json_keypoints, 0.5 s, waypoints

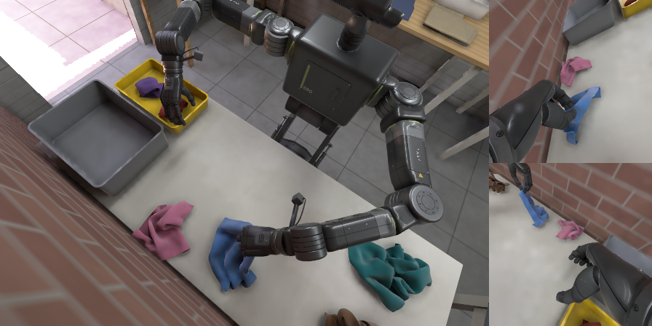R 397 -340 194, -10 31 -95, 96 29 0, 75, tips 15 1 125, 21 91 126, 4 91 125, -12 92 122, -27 91 108. L 601 98 167, 0 0 -100, -48 88 0, 1, tips 16 -43 122, 17 -61 126, 5 -58 125, -13 -52 122, -27 -53 109. Base. Camera 721 93 892, -38 -20 -90, -59 80 7
{"right": {"points": [408.8, -377.4, 307.6, 351.7, -354.1, 194.2, 442.6, -326.8, 193.8], "thumb": [14.7, 1.4, 124.8], "index": [21.3, 91.3, 125.6], "middle": [3.5, 91.3, 125.4], "ring": [-12.2, 92.1, 121.9], "little": [-26.6, 91.3, 108.4]}, "left": {"points": [600.5, 98.4, 286.6, 595.7, 107.2, 166.6, 605.8, 88.8, 166.7], "thumb": [15.7, -43.0, 121.7], "index": [16.7, -60.5, 126.0], "middle": [4.5, -57.7, 125.5], "ring": [-12.9, -52.4, 122.0], "little": [-27.3, -53.1, 109.3]}, "base": [0.0, 0.0, 0.000]}

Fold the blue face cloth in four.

{"right": {"points": [415.8, -366.7, 300.3, 355.0, -310.0, 201.5, 448.0, -290.4, 201.3], "index": [21.3, 91.5, 125.6], "middle": [3.5, 91.5, 125.4], "ring": [-12.0, 92.8, 121.1], "little": [-27.3, 93.3, 107.8]}, "left": {"points": [579.9, 91.3, 351.4, 573.9, 99.7, 231.4, 584.8, 83.0, 231.3], "thumb": [19.1, -68.7, 108.4], "index": [19.6, -37.7, 116.8], "middle": [4.6, -48.1, 120.6], "ring": [-12.7, -51.4, 121.6]}}
